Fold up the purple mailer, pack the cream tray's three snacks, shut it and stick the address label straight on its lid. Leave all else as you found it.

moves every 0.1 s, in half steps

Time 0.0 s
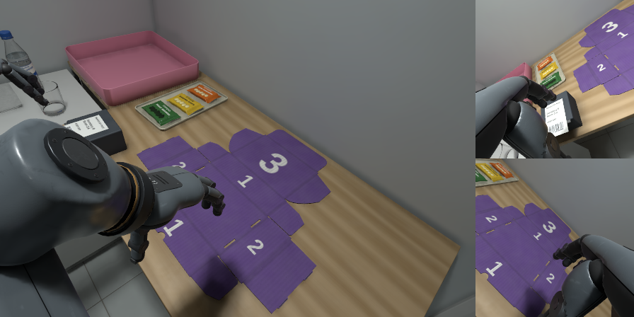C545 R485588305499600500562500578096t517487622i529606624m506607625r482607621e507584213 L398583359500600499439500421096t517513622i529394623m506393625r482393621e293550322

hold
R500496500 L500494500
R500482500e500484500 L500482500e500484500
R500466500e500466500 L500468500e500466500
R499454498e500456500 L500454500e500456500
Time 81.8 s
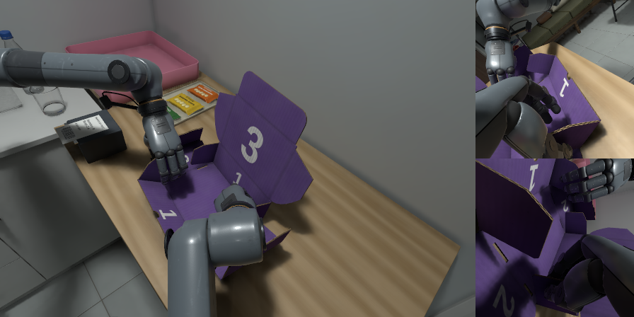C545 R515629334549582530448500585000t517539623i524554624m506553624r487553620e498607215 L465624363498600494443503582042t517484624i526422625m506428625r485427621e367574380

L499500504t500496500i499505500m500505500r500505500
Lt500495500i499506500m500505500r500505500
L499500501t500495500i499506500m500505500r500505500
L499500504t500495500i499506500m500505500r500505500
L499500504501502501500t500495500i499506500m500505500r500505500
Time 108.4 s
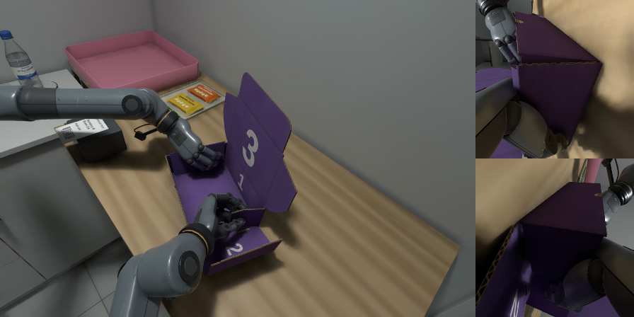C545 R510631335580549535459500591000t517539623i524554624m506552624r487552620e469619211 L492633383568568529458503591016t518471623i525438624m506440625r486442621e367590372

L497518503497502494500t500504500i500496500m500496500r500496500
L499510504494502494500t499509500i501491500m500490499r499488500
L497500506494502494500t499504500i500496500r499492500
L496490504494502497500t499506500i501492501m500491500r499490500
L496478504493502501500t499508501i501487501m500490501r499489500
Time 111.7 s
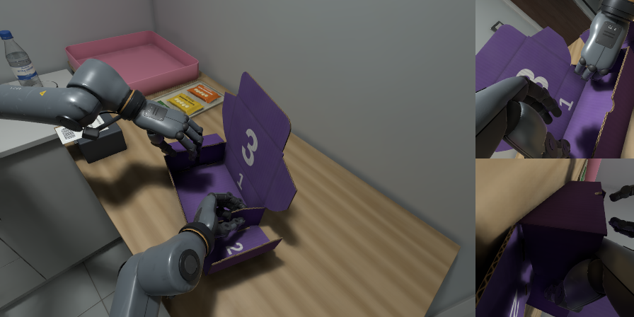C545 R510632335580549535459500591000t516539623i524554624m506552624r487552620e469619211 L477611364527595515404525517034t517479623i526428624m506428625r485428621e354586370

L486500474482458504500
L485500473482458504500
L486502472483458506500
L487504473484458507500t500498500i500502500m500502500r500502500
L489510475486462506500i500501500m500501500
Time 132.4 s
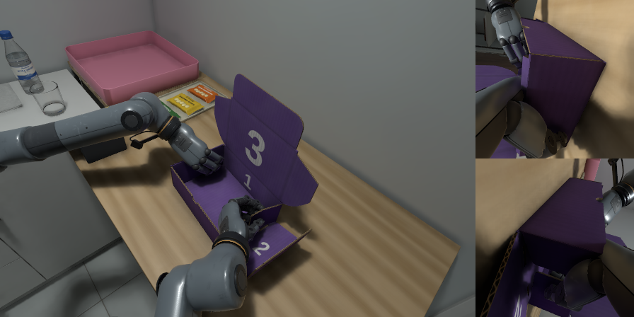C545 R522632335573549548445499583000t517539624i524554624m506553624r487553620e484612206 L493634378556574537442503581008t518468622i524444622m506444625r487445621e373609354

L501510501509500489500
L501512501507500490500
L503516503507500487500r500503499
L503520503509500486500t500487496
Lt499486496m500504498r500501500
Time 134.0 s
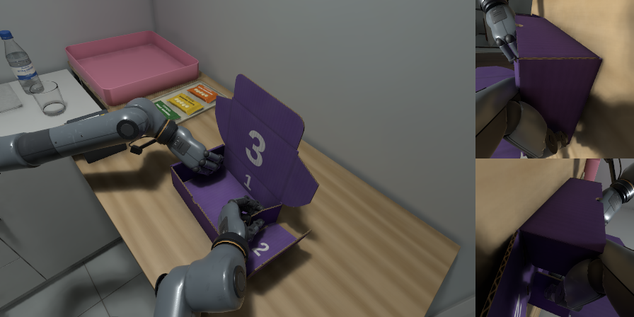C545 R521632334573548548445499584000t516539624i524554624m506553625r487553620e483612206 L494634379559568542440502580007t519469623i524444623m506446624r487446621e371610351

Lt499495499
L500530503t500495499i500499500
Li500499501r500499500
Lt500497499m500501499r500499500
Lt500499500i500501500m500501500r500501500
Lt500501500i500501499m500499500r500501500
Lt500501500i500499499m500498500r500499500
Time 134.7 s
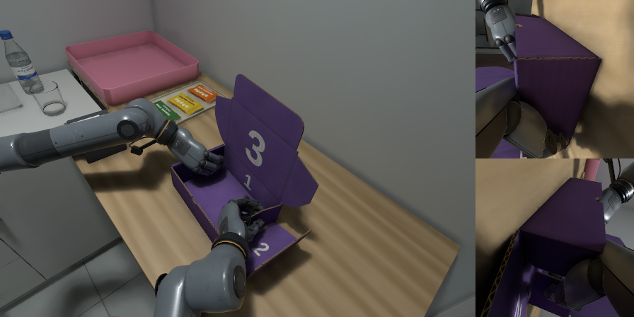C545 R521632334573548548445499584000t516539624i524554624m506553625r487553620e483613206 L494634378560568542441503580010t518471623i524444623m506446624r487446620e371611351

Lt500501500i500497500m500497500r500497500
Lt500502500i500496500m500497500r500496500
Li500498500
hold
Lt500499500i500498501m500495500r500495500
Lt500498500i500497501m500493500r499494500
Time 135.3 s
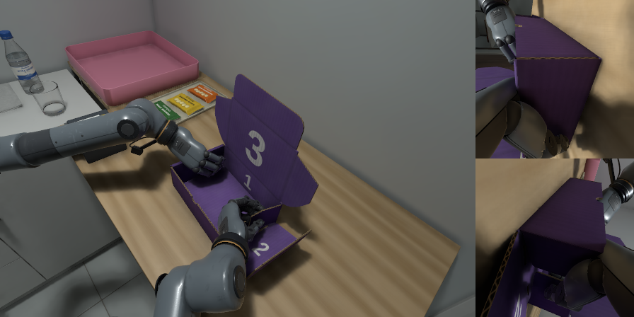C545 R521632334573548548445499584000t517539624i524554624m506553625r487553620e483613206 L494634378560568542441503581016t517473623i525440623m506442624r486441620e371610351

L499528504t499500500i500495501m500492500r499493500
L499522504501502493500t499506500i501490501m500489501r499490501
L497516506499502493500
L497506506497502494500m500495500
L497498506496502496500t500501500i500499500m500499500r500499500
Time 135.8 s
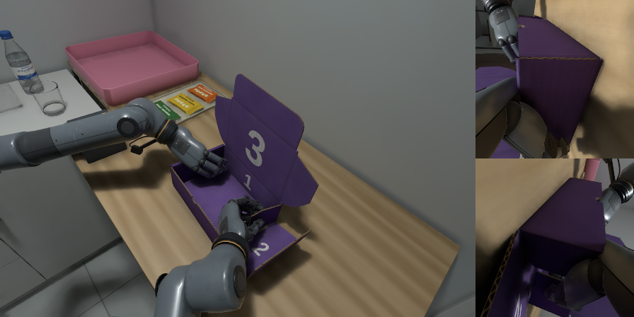C545 R521632334573548548445499584000t516539624i524554624m506553625r487553620e483613206 L494634378560569540441505581033t516478623i526429625m506428625r485429621e370610352

L497488506494502497500t500505500i501495500m500495500r499495500
L496476504492502500500t500507500i501493500m500493500r499493500
L493448499486502508500
L489420494482504518500
L486406494479504521500
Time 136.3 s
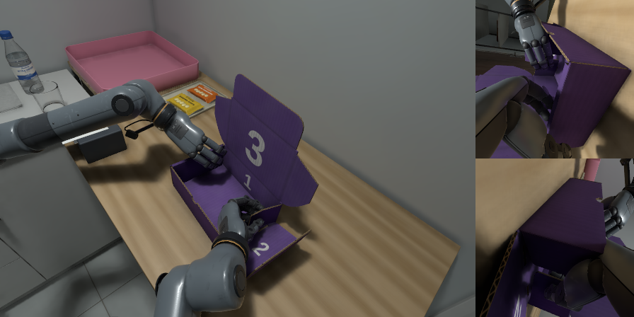C545 R521632335573548548445499583000t517539624i524554624m506553625r487553620e483612206 L491622378556577531442510581046t516484623i526422625m506422625r485422621e372606357

L487412496479502521500e531468540
L493446499486502514500
L499482499
hold
hold
hold
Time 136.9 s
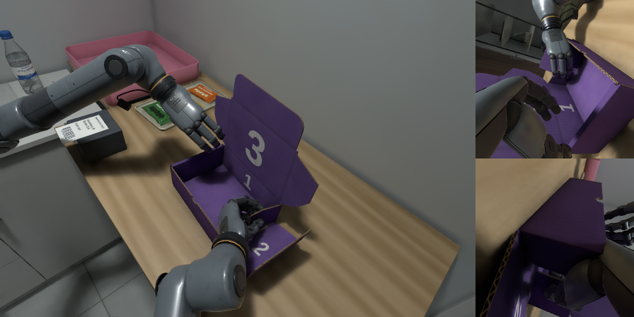C545 R521632335573548548445499583000t517539624i524554624m506553625r487553620e483612206 L489610377548585522442512581047t516485623i526422625m506421625r485422621e376602363

hold
hold
L503502503
hold
L503502500
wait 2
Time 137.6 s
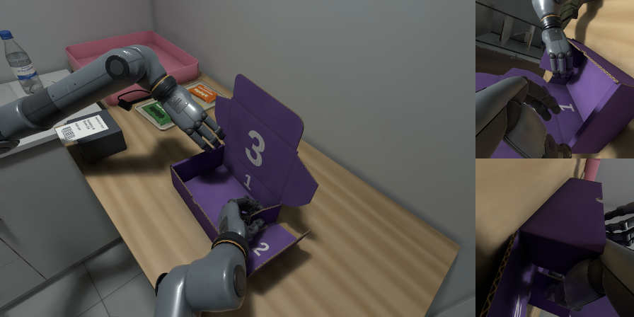C545 R521632335573548548445499584000t517539624i524554624m506553625r487553620e483612206 L490610377548585522442512581047t516485623i526422625m506421625r485422621e376602363

L503504486493490510500t500505500i500495500m500495500r500495500
L506508472486480520500t500508500i501492500m500492500r499492500
L509510466483478523500
L509510466482478524500m500497500
L507510467482478524500
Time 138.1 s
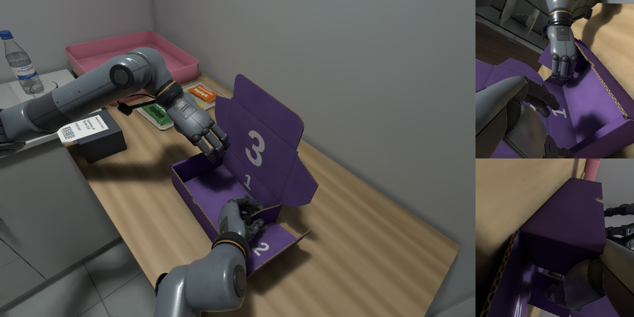C545 R521632335573548548445499584000t516539624i524554624m506553625r487553620e483612206 L490612370531594517429511569062t516492623i527414625m506414625r484414621e380602363

L507512467483478523500
L507510467482478521500
L509510469482478521500
L507518470483480523500
R503504500501500499500t502513495i500495498m500494496 L509526472484482518500
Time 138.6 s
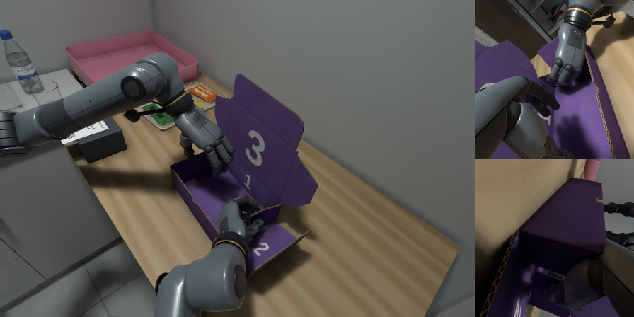C545 R521632335573548548445499584000t517539624i524554624m506553625r487553620e483612206 L491616360507600504414504552062t516492623i527414625m506414625r484414621e387602362

R506502497496502507500t501504499i500498500m500498499r500499500 L507548476489488514500
R509500494490502516500t500499500i500501500m500501500r500501500 L504566484493492510500
R510496493486502520500t500499500i500501500m500501500r500502500 L504574490
R509486492484502521500t500501500r500501500 L503572494
R500452489484498527500t500501500i500501500r500501500 L500556497
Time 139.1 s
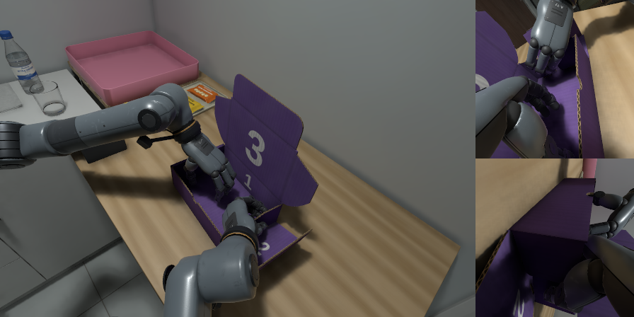C545 R523631333566563541447500585002t516537624i524555624m506554625r487554620e493608206 L492633356499600498411500545062t516492623i527414625m506414625r484414621e387606357

R490418484481496532500t500498500i500503500m500502500r500502500e578446507 L500536500
R487408482483494537500t501492499i501509500m500509500r499509500e572442507 L500520500
R492418480487492538500t501486499i501514500m500516500r499514501e558444502
R504434479493490541500t500484499i502517500m500512499r498517501e540452492 Lt501500500
R513448479501490544500t500483500i502518500m500516500r498518501e523466486 Lm500498501
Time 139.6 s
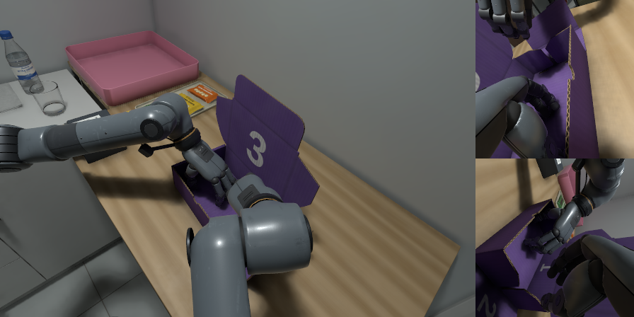C545 R521611327538585535443492582028t517524623i526570624m506568624r485569621e509593207 L493636356501600498411501545062t516493623i527414625m506415624r484414621e387607356

R518456476507490544500t500483500i502517500m500518500r499513501e509480483
R521462476510490544500t500483500i502517500m500520500r498517500 Lt501500501i500499500
R524468476510490544500t500483500i502516500m500518500r499516500 Lm500497501
R526474475510492544500t500502500i500497500m500498500r500500499
R527488473510492541500t500502500i500497500m500498500r500499499
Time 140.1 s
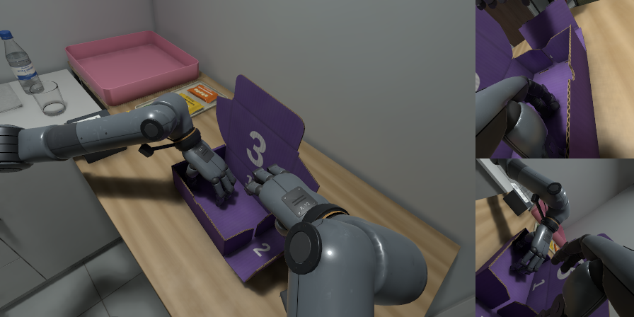C545 R525601320498589545446461575074t517502624i528593625m506592625r484591622e509591204 L493636356500600499411501545062t516493624i527414625m506415624r484414621e387607357

R530506473508490537500t500497500i500502500m500503500r500504499 Li500499500m500496501
R535526470508490534500t500488500i501509500m500512500r499512500 Lt502500500
R540544466508490531500t500485499i501512500m500516500r499513500
R543562463507490527500t500488498i501509500m500513500r499512500
R543566466507492521500i501507499r499508500 Lm500495501
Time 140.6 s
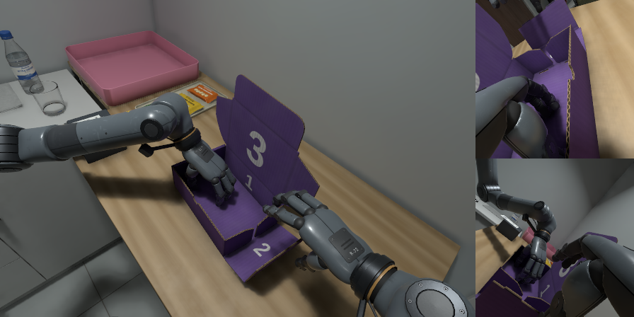C545 R533609311468580551455440565096t517490623i529603625m506605625r482603621e506597207 L493636356501600499411501545062t516493624i527414625m506415624r484414621e387607357

R528544480504494513500
Ri500503499
R501502501
Lt502500500m500494501
R501502501
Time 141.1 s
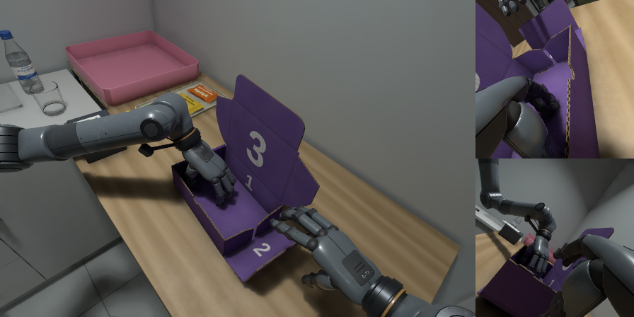C545 R536614308462577552456436563096t516487622i529606623m506607625r482607621e505599209 L493636356501600499411501546062t517492624i527414625m506415624r484414621e387607357

hold
R501504501
R504504501 Lm500494501
hold
hold
hold
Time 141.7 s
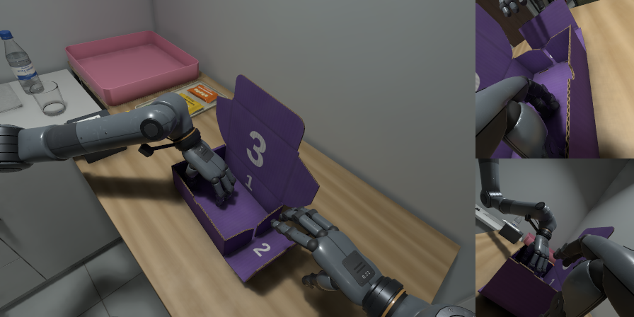C545 R536614308462577552456436563096t516487622i529606623m506607625r482607621e505599209 L492636356501600499411501546062t517492624i527414625m506414624r484414621e387607357

R491534520503502503500 Lm500493502
R480564537504502504500
R474564545506500506500
R476544549507500504500
R473520549507500504500 Lt503501500i500501500m500493501
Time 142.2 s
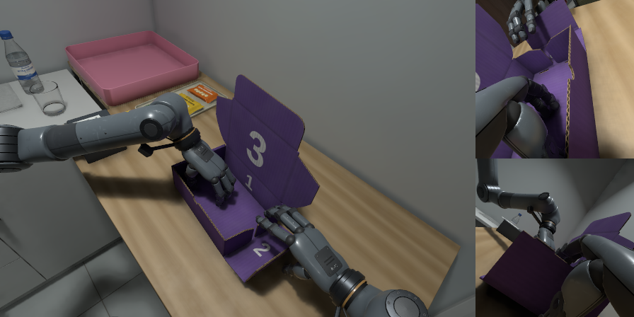C545 R530626319459572556459431560096t517487622i529606623m506607625r482607621e502605215 L492636356501600499411501546062t517492624i527413625m506414625r484414621e387607357

R472500548508500506500
R479476538510500507500
R486458528511500509500 Lm500492501
R487454527511500509500
R484458530511502509500t500502501e500502508 Lt501500500
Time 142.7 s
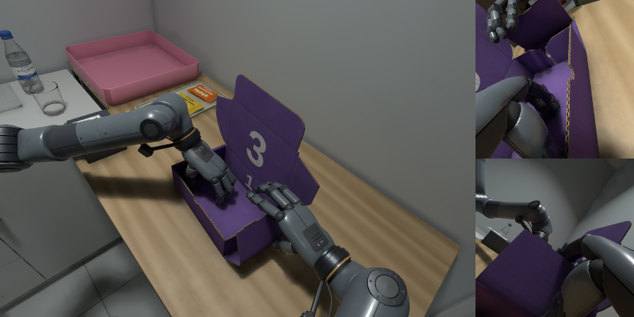C545 R524618328455564562464423553096t517485621i529606623m506607625r482607621e500607221 L493636356501600499411501545062t518493623i527414625m506414624r484414621e387607357

R479466535t500503501
R477478537t500503501i500497501m500497500r500497500
R482490530500500497500t500503501i499492502m500491500r501492500 Lt500500501
R491500517499502496500i499489501m500488500r501488500 Lm500492501
R500504508497504494500i499487500m500489500r501489500 Lt499500500m500492501
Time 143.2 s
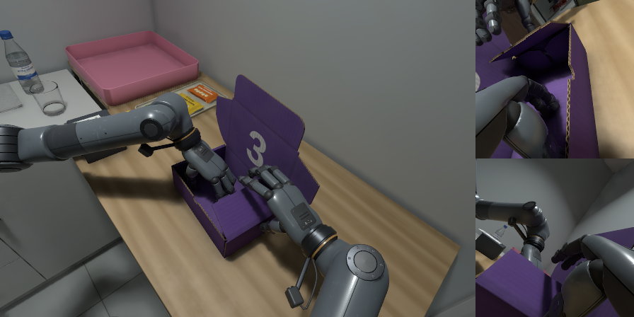C545 R520613335456564564464423553095t517485621i528596625m506597625r483596621e500607223 L493636356501600499411501545063t518493624i527414625m506412625r484414621e387607357

R501506504496504493500i499490500m500488500r501489500
R501508504496504493500i499490500m500488500r501489500 Lt499498500i500502500m500499501
R501508504496504493500t500509503i500500501m500501500r500497500 Lt499493500i500504500m500502500
R503510503496504493500i500503500m500506500r500501500 Lt499491500i500504500m500504500
R501510504496504493500t500514503i500496499m500499499r500499500 Lt499493500i500502500m500503500
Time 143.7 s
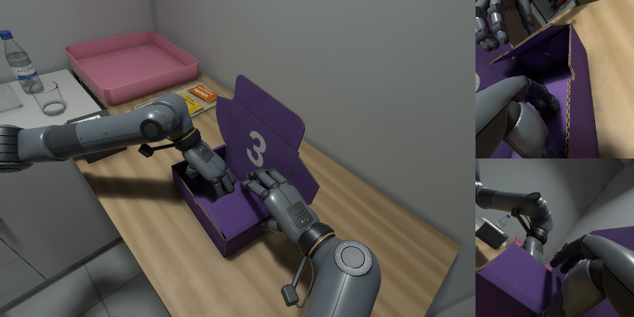C545 R520615335464569562461428557083t518491623i527589625m506592625r484588621e501607221 L493636356500600499411501545060t517492624i527417625m506414624r484414621e387607356

R500508506496504493500t499511502r501494500 L497516500499500501500t500495500i500501500
R500506506496504493500m500495500 Lt500498500i500499500m500501500
R500506506496502493500i500499500
R500506506497502492500 Lt500499500i500498500
R500506506497504492500
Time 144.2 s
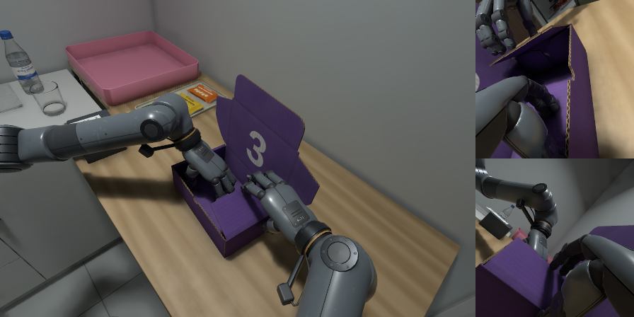C545 R520617335471574560458434562072t518496624i527583625m506586625r484582621e501606219 L493636356500600499411501545059t517491624i527417625m506414624r484414621e387607356

R499508507496504493500 Lt501500500
Rt499507501i500498500m500498500r500498500
R501504504 Li500498500m500500501
hold
hold
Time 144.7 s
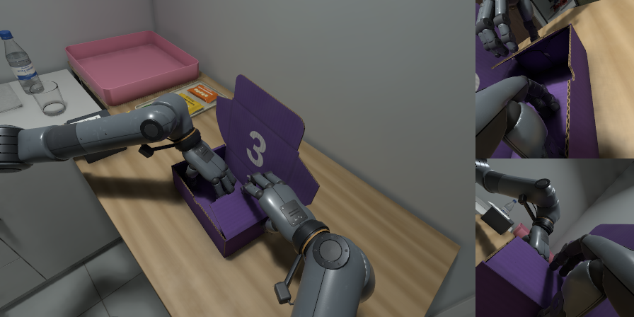C545 R520618335474576559457436564068t518498624i527582625m506584625r484580621e501606218 L493636356501600499411501545060t517491623i527416625m506415624r484414621e387607356

R500510508490502490500 Li500498500
R500518514479502479500
R499520516475502474500t499505500i500499500m500499500r500499500 Lm500499500
R500520514475502474500 Lt500501500
R500520511476502476500i500498500r500499500
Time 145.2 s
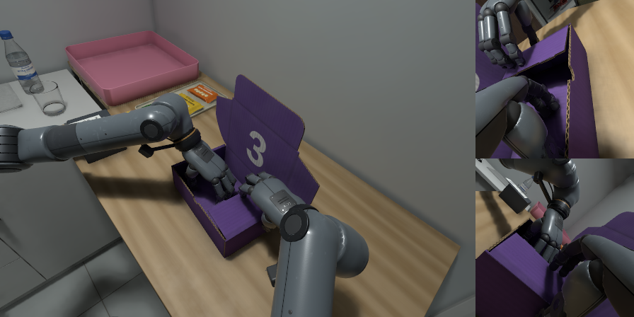C545 R521622337491590543448460575065t517501624i527581625m506583625r485579621e507601218 L493636356501600499411501545061t517491623i527415625m506414624r484414621e387607356

R501520510477502477500t500504500m500498500r500498500
R503518506480502483500t500504500i500497500
R504514504484500487500t500504500r500498500
R506514503486500489500t500504500i500497500m500498500r500498500
R507516501486500489500i500496500m500497500r500497500
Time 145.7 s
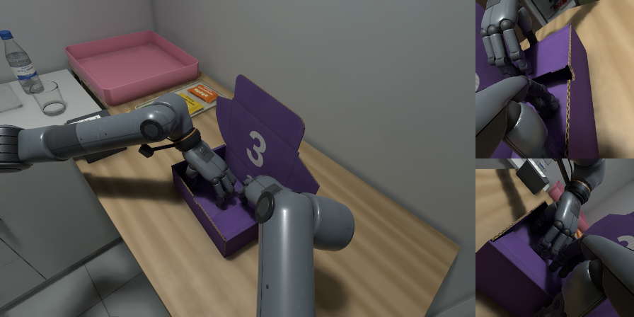C545 R522627337505596527444481580057t517506624i526579625m506581625r485577621e512597222 L493636356500600499411501545061t517491623i527414625m506414624r484414621e387607356

R506516503484500490500t500503500
R506514503486500491500t500504500i500496500m500497500r500497500
R504510501i500496500r500497500
Rt500504500i500495500m500497500r500497500
Rt500504499i500495499m500497499r500497500
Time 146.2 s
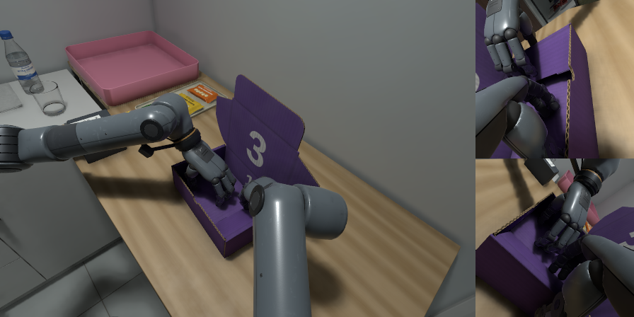C545 R523629337510598520443489581050t517510624i526576625m506576625r485572621e513595224 L493636356500600499411501545061t517491623i527414624m506414624r484414621e387607356

R503502500499500499500i500494499m500497499r500497500
Rt500505499i499493499m500496499r500496500
Rt500505500i499493500m500496500r500496500
Rt500505500i499493500
Rt500506500i499493500m500497501r500497500
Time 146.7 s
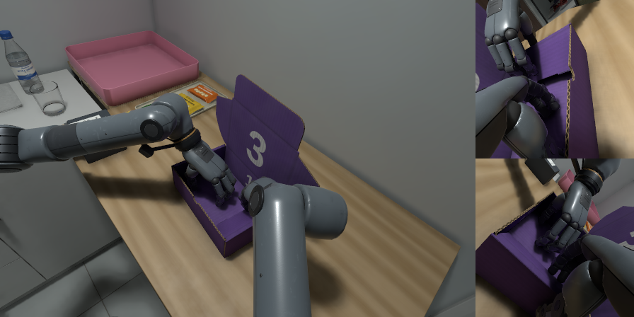C545 R523629336510598519443490581043t517512624i526573625m506571624r486567621e514595224 L493636356500600498411501545061t517491623i527415624m506414624r484414621e387607356

Rt500507499i499493499m500497500r500497500
Rt500508500i499493499m500497500r500497500
Rt500509500i499493499m500497500r500497500
Rt501510499i499493499m500497500
Rt501512499i499492499m500496500r500498500
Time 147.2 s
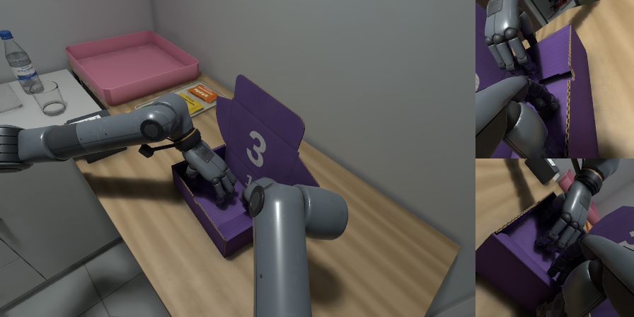C545 R523629336510598519443490582037t517514624i525568625m506567624r486563621e514595224 L493636356500600499411501545061t517492623i527415624m506414624r484414621e387607356

Rt501514498i499492498m500496499r500498500
Rt501514498i499492498
hold
Rt500514498
R499506507496500499500t500511499i500496499
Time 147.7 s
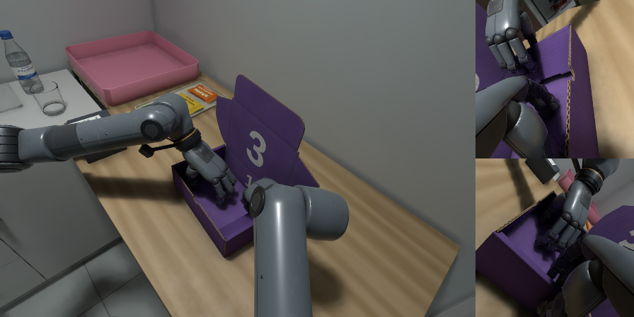C545 R524629336511598519443490582032t517516624i525565624m506564624r486561621e514595224 L493636356500600499411501545061t517492623i527415624m506415624r484414621e387607356

R499516507486500494500t500509499
R500526506477500489500t500508499i500498499
R501534504473500487500t500506499i500499500m500501500 L496514504
R503530503477500489500t501512498i500497500m500499500
R506516497t502520496i499492498m500497499 L497514503
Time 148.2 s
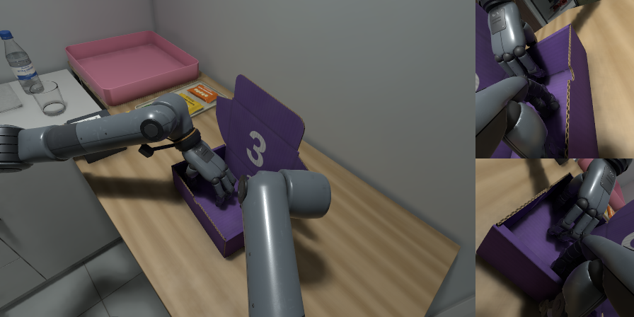C545 R524634335520598500443511582026t516520623i525562624m506564623r486561621e516593230 L493636356500600498411501545061t516491623i527414625m506414624r484414621e387607356

R506504494i499491498m500496499
R506502494501500501500t502520496i499488497m500494499r500496500
R506502494504500504500t502519496i499486496m500493499
R506502494507500507500t502520495i499484495m500491498r500495498
R506502494508500506500t503522494i499482495m500490497r500494498
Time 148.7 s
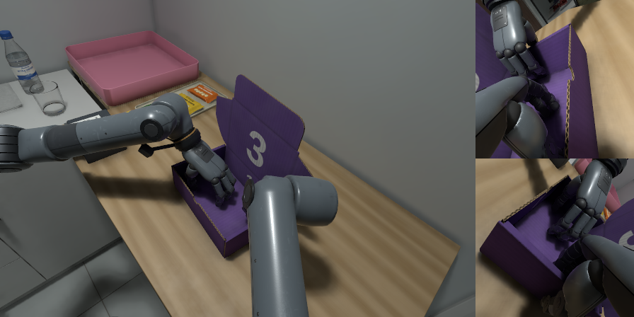C545 R525634334516599505443505582020t516526623i525562625m506562625r486560622e516593228 L493636356500600498411501545061t516491623i527414625m506414624r484414621e387607356

R506502494510500507500
R507502496510500507500t503524493i498481494m500489496
R506502497510500507500t504524492i499482493m500490496r500495498
R504502499511500509500t504523492i499483493m500491496r500495498
R500502500511500509500t504521492i499486494m500493497
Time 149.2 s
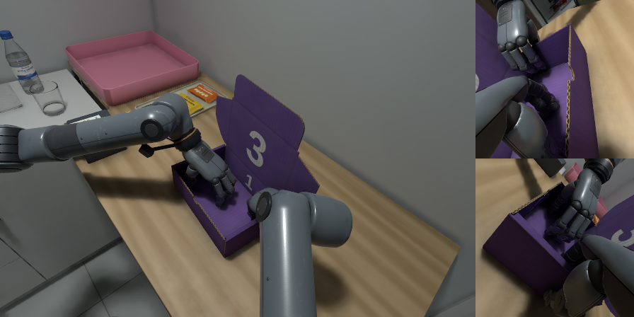C545 R526634333510598515443493582004t516533621i524553623m506554623r487555620e514595223 L493636356500600498411501545061t516492623i527415624m506414624r484414621e387607356

R500502500508500506500t504522492i499485494m500492497
R500502500504500504500
R501502501r500496499
hold
hold
R499504501506502486500t504521493i499486494r500495498
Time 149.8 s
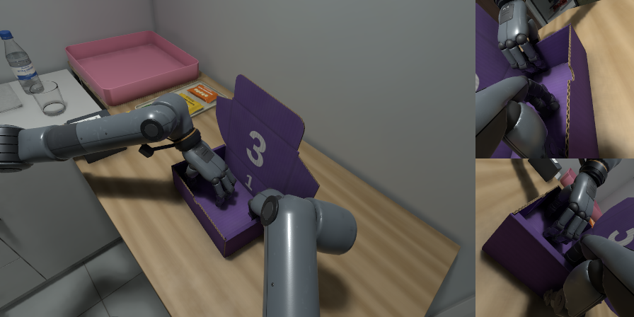C545 R526634333507598518443490582004t516533622i524553624m506554623r487555621e513595222 L493636356500600498411501545061t516492623i527415624m506414624r484414621e387607356

R496506499514502472500t504518494i499488494r500496498
R494506497516502468500t504516495i499489495m500493497
R496506499516502468500t504515496i499490496
R496506499517502466500t504514496i499491496m500494497r500497499
R496508499517502466500t503514496i499492497r500498499
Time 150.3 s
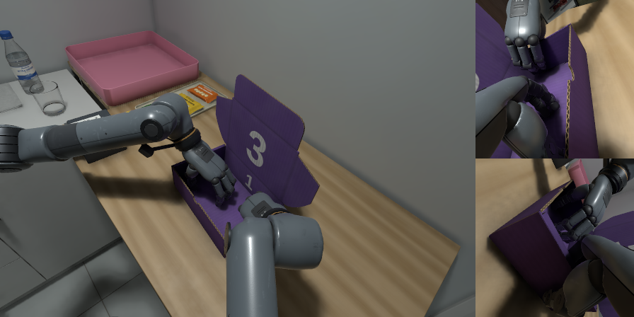C545 R526634333535589530442495581004t516532622i524552624m506553624r487554620e508598214 L493636356500600498411501545061t516491623i527414625m506414624r484414621e387607356

R496508499517504466500t503513496
R497508500517504469500i500493497
R500508500514502477500
R501510501510500484500
R504512501507500487500t503512497
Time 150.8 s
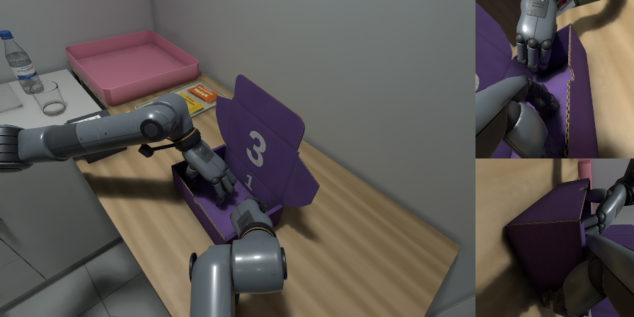C545 R525635333555573541442498582005t517532622i524552624m506553624r487554620e499604208 L493636356500600498411501545061t516491623i527414625m506414624r484414621e387607356

R506514503507500487500r500499500
R506516503507502487500
R508518503507502490500
R507520501506500492500
R507520501t501515495i499493497m500498499
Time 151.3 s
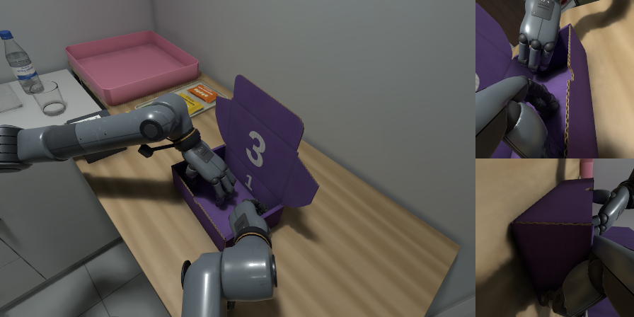C545 R525635333560567544443498582005t518531623i524552623m506553623r487554620e496606207 L492636356501600499411501545061t516491623i527414625m506414624r484414621e387607356

hold
hold
R507524501t500511497i500495498m500498499
R507526501t500508498i500496499m500499500
R507530501t500506499i500497499
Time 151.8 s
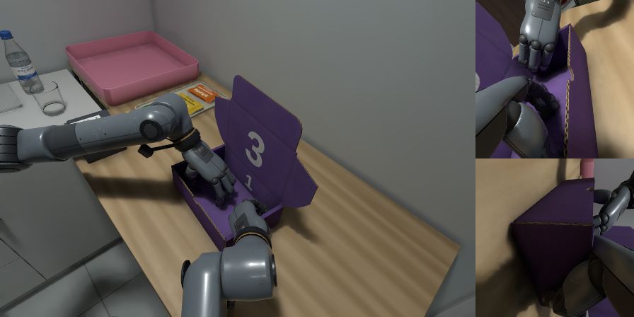C545 R525635333560568543443498582005t517531623i524552624m506553624r487554620e496606207 L492636356501600499411501545061t516491623i527414625m506414624r484414621e387607356

R507532501t500505499i500498499
Rt501505499m500500499r500500501
Rt501504499i500499500
Rm500501500
Rt501504499r500498499
Rt500503500i500499500r500499499
Rt500501500i500500499r500499500
Rt500499500i500501500r500501501
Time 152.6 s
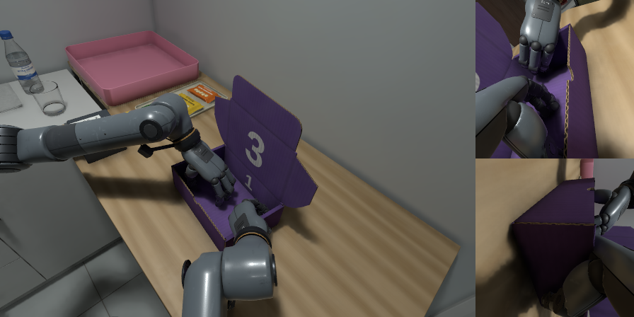C545 R525635333559568543443498582008t516529623i524552624m506554623r487553621e496606208 L492636356501600499411501545061t516491623i527414625m506414624r484414621e387607356

Ri500502500m500501500r500502500
Rt500499500i500502501m500502500r500503500
Rt500498500i500503500m500503500r500504500
Rt500497500i500503500m500503500r500504500
hold
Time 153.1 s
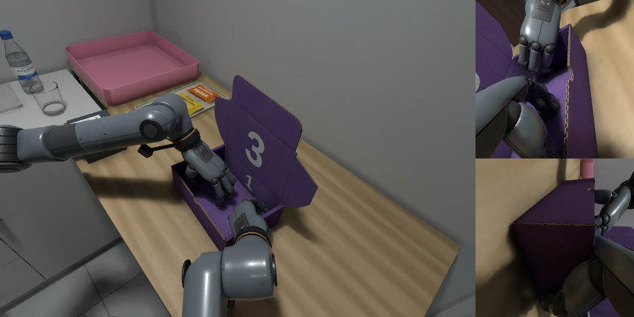C545 R525635334559568543443498582015t516525623i524556624m506557623r486558621e496606208 L492636356501600499411501545061t516491623i527414625m506414624r484414621e387607356

Rt501500500i501507500m500506500r500505500
Rt501502500i501507501m500506501r499507500
Rt500504500i501506501m500505501
Rr500503500
Rt500499500i500505500m500505500r500503500
